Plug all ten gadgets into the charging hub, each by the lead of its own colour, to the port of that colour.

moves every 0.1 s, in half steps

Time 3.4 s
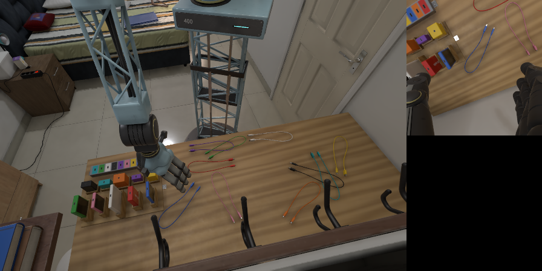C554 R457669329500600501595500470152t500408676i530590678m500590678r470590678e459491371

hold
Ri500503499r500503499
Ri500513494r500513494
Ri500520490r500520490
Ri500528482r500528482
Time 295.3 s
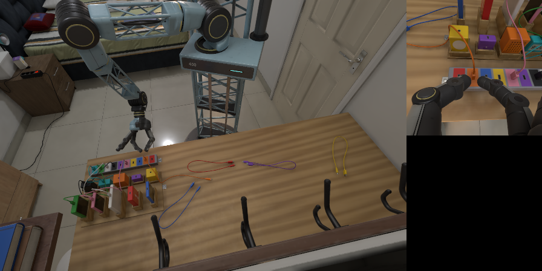C554 R408728397506566425401495487011t500482675i530626656m500516677r470626656e396571419

R500450513r500499501
R499470508
R500490503
hold
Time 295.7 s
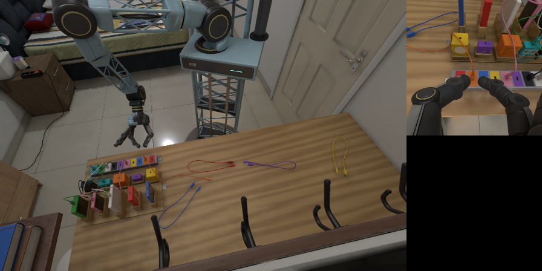C554 R408721399506566425401495487012t500481675i530625657m500517678r470625656e397564420

hold
Rt500496502m500504502
Rt500478507m500522506
Rt500457507m500548506
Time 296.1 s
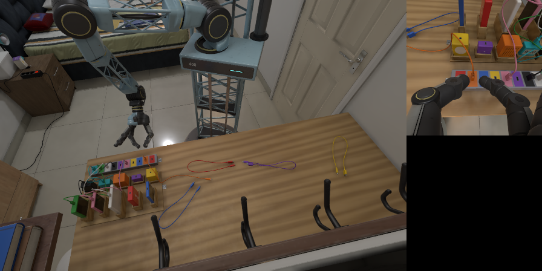C554 R408721399506566425401495487022t500476678i530625657m500522680r470625656e397564421

Rt500439501m500560500
Rt500444495m500554494
Rt500463493m500533493
Rt500481495
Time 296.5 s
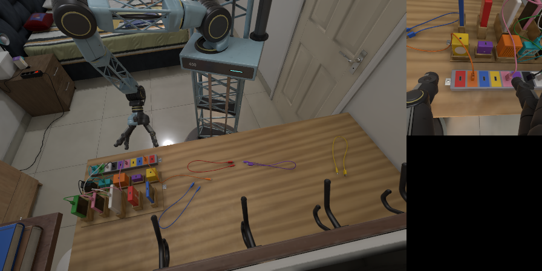C554 R408721399506566425401495487146t500416679i530625657m500586680r470625656e397564421

Rt500491497
Rt500495498
R505494496500498500500t500501499m500496500
R512484493502494499500t500505499m500493500e514482482
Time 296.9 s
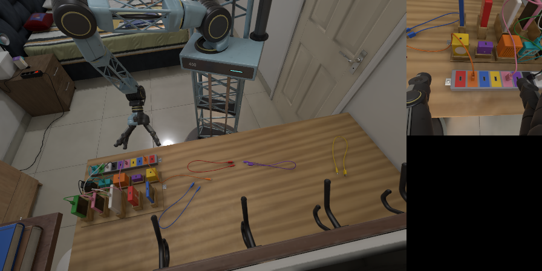C554 R408721398507566425401495487152t500409677i530625657m500589678r470625656e397564420

R523482487505482496500t500508499m500490500
R535488480509468495500t500510499m500490499
R540494477514456495500t500510500m500489500
R543496474517448492500t500508500m500489500
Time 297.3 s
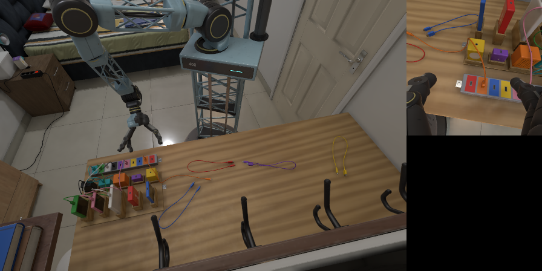C554 R416718395524569432406499466132t500420676i530625657m500576678r470625657e403558411

R545498473518444494500t500507500m500489500
R544498471518444497500t500506500m500489500e565488414
R542498473519444498500t500507500m500489500e575494407
R542498473520442500500t500507499m500489500e582498406
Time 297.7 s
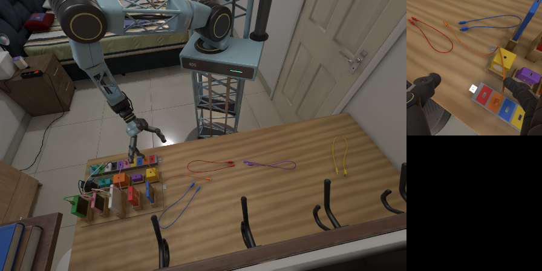C554 R425718390550575457428509431112t500428676i530625657m500563678r470625657e417555394

R540498474518442501500t500508499m500488500e585500411
R539498475518444504500t500508499m500488500e591502415
R539500475516444505500t500509500m500488497e596504418
R539500475518442507500t500509500m500488491
